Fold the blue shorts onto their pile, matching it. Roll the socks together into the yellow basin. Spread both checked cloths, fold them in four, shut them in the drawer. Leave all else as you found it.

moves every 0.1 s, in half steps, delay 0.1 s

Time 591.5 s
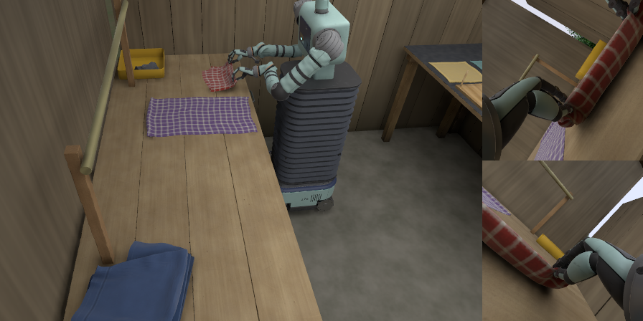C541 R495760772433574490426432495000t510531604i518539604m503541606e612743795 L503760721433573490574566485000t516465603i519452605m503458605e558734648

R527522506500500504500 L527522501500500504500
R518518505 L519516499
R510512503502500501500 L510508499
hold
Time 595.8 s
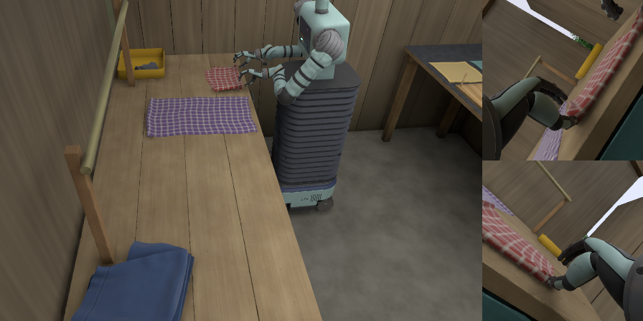C541 R507760775433574490426433495034t513515604i518562606m504563605e624738797 L515760722433574490574565485035t513484604i518437606m504437605e564739647

R497456505503500481500 L498458495503500481500
R496452503503500479500 L498452495504500480500
R496454498504500477500 L497454494503500479500
R495458497504500477500 L495458493503500479500e496498507
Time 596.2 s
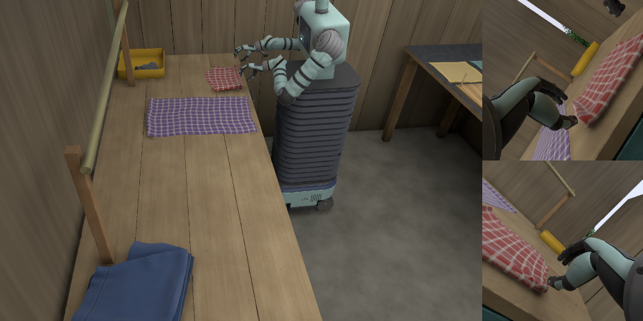C541 R506751776445583492417444493034t513516604i518562606m504563605e617735807 L515751721445583492583554486035t513484604i518437606m504437605e565739647

R488460498504500477500 L490460490504500477500
R484462496504500477500e422490542 L484462487504500477500
R478462495505500475500e412490538 L480464487504500477500
R473464494505500475500 L476464485504500477500
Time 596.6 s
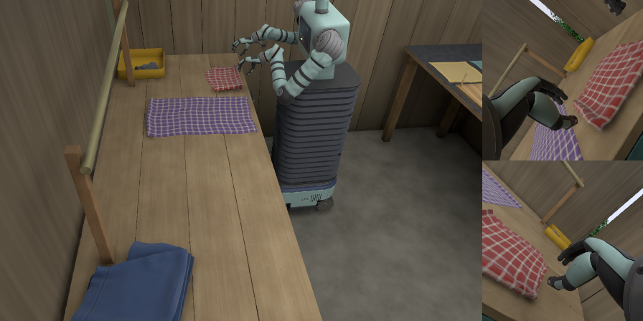C541 R504743776461592494409460492034t513516604i518562606m504563605e601733816 L513743719461592494592538487035t513484604i518437606m504437605e564738650

R469466494505500475500 L470464484504500477500
R464466494505500475500 L465466481504498477500
R461468492504500477500 L461468479504498477500e472480517
R461470492505500478500 L463472480504500477500e461472504
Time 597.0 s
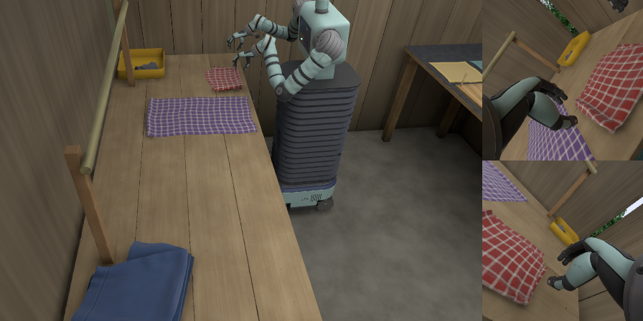C541 R497735775478598496403478491034t513516604i518562606m504563605e578729820 L506735715479598497597521489035t513484604i518437606m504437605e560735655

R467476493503500481500 L469476481503500481500e466474499
R476482494502500488500 L476482485502500488500e476480498
R489490496501500494500 L489490491
hold
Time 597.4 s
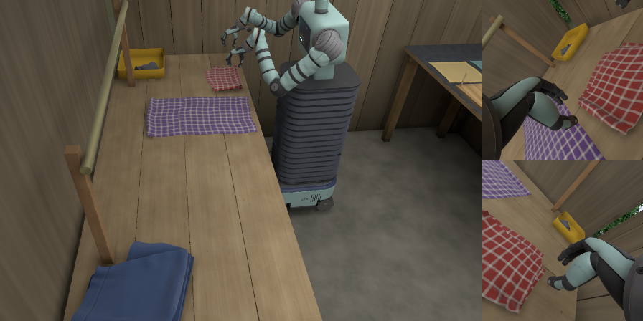C541 R490731773491600499401491491034t513516604i518562606m504563605e565724821 L500731712491600499599508489035t513484604i518437606m504437605e555731655

hold
hold
R501500482500498500500t500498500i500503500m500503500 L500500479500498500500t500503500i500498499m500498500e495498477
R498502462t500492500i500508500m500508500 L499502456501494498500t500508500i500492499m500492500e490494451
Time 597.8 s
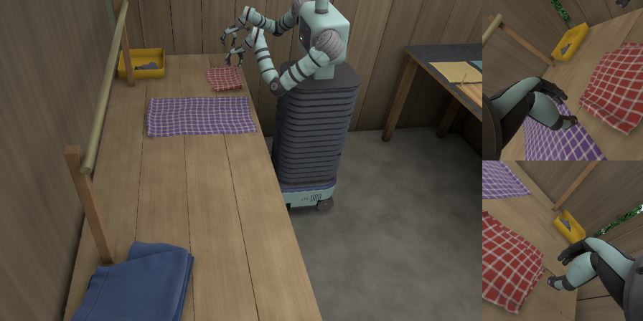C541 R490731773491600498401491491035t513515604i518563606m504563605e564724820 L500731711491600498599509489035t513484604i518437606m504437605e554731653

R496504441501498498500t500493500 L497504432503492499500i500493500e488486423
R494506424 L496506413501490498500m500495500e496486409
R494508419501498498500 L497510407501488498500e512496420
R496512420 L497514409501488498500
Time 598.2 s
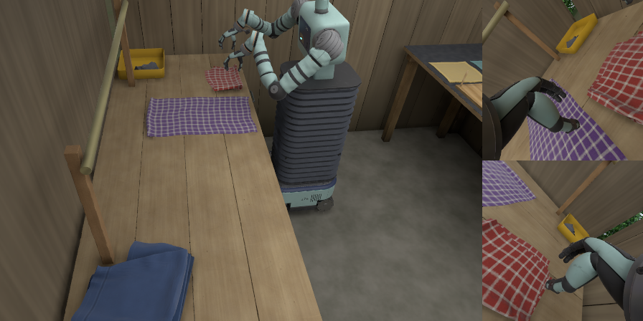C541 R488732759492600499401492489049t513509604i518570606m504570605e555727812 L498732695492600499600508495049t513491604i518430605m504430605e554729635

R498516421500498500500 L498516412501490498500
R498516421 L500518413501490498500
R500518422499498497500 L501518416500488500500
R502520421499496497500 L501520416500488500500
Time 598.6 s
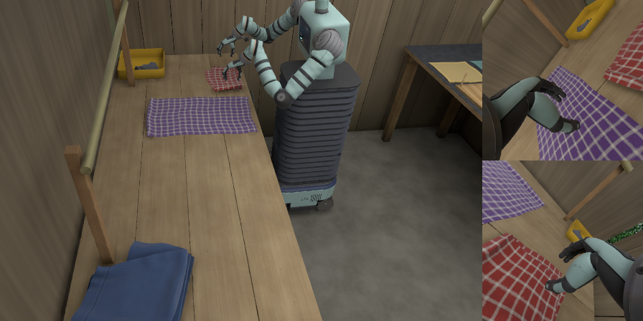C541 R487736742493600499401493488049t513509604i518570606m504570605e547730799 L498736676493600500600507504050t513492604i518430605m504429605e562730622

R502522421 L503522417501488498500e537496441
R504522422500498500500 L506522419499488497500
R506524423501498498500 L508524420499490497500
R508524424499498497500 L507526422501492498500
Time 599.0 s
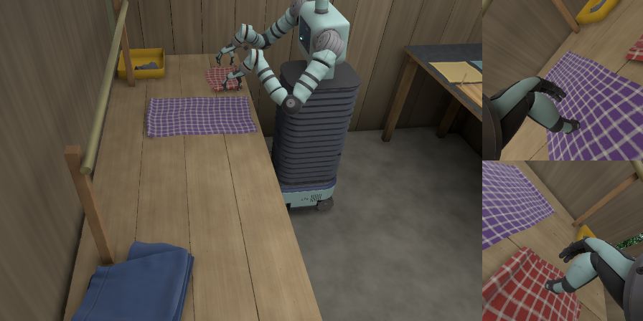C541 R488741725494600500401495486049t513509604i518570606m504570605e542733785 L498741658495600499599505512050t513492604i518430605m504429605e570729610

R509528422 L508528424501496498500
R509532422499500497500 L509532425
R509536425 L509536425499500497500
R510540423499500497500 L509540425500500496500
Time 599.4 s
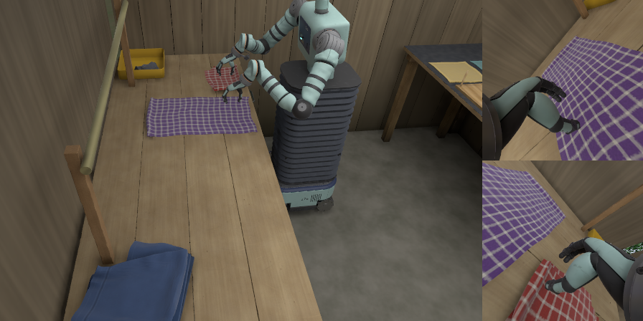C541 R489747707497600500401497486049t513509604i518570606m504570605e541735772 L499747641496600500599504515050t513492604i518430605m504429605e581727600

R510544423499500497500e491496450 L510544428
R510544428499498497500e482484458 L510546432501498498500
R510538441499498497500e478480470 L509538446499498497500
R507528458e485484478 L507528463499500497500
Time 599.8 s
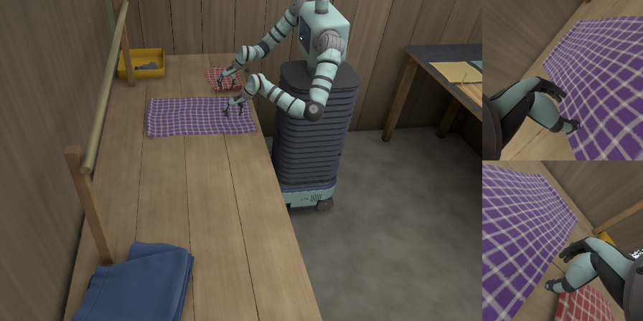C541 R491757691499600501401499485049t513509604i518570606m504570605e538732762 L501757625499600500599501515050t513492604i518430605m504429605e590725594

R503522481 L505520482
R502518496498500499500 L503518495
R502522501 L502522501
R502528501 L502528501
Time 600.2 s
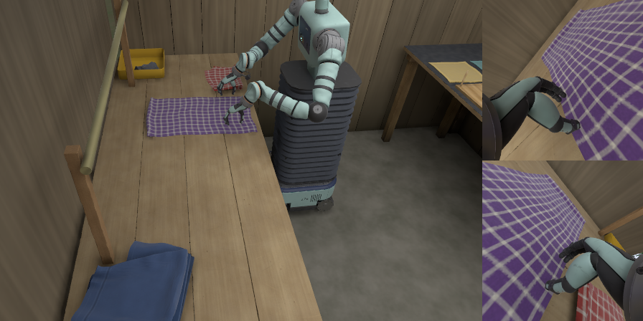C541 R492762687500600500401500485049t513509604i518570606m504570605e537732761 L502762621500600500599500515050t513492604i518430605m504429605e592726594

R502530501 L502530501
R502530501 L502530501
R502524501 L502524501
R504518502 L502518501
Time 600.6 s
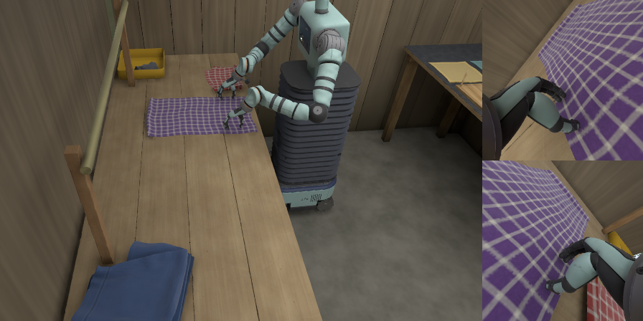C541 R492769687500600500401500485049t513509604i518570606m504570605e538732761 L502768621500600500599500515050t513492604i518430605m504429605e593728596

L504510500
R507506504 L508508502
R510506503 L511508501
R512506502t500499500 L514506503i499501500m500501501
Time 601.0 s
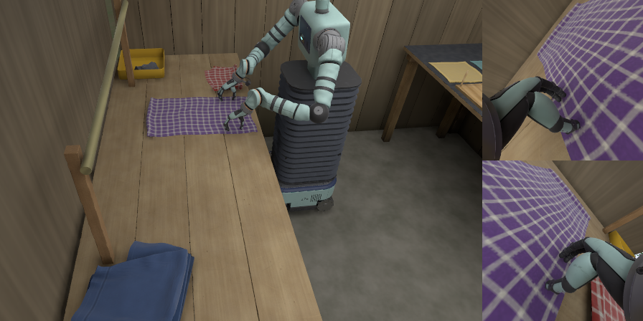C541 R493770687499600500401499485050t513509604i518572606m504571605e539733762 L502769622499600500599501515051t513492604i518428605m504428605e594728596

R514506503 L517506502
R516506504e503504504 L517508502
R514506503i499498499e503502504 L515508502
R514506503t500498500e505504503 L514508503i500502500m500503501
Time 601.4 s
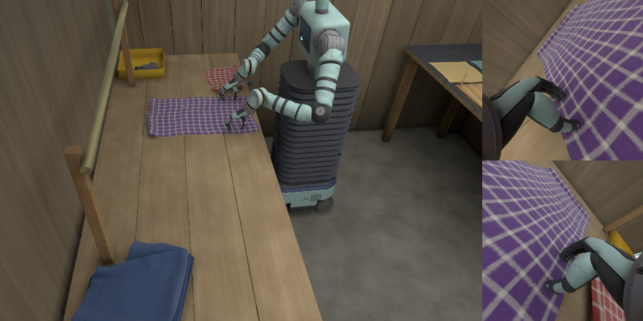C541 R495770687499600500401499485050t513509604i518572606m504572605e540734763 L505769622499600500599501515051t513491604i517429605m504428605e597728595

R512506502m500498501 L512508502
R510502503 L511506501
R505492503i501501501 L506494501t500501501i501501500
R501480503m499498501 L504480502m499504501
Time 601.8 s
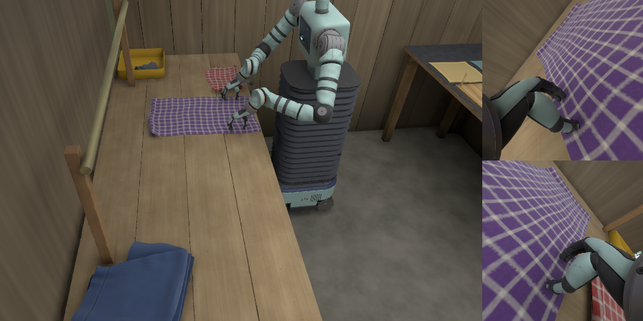C541 R497769688500600500401500485050t513508604i517570605m504571605e541735763 L507769622499600500599501515050t513492604i517430605m504428605e598728595

R499470502t500500501m500499500 L500470500i500499500m499502500
R499468502t500501500m500501499 L500470500t500499500m500499500
R502480501t500501500 L502480501
R502494501
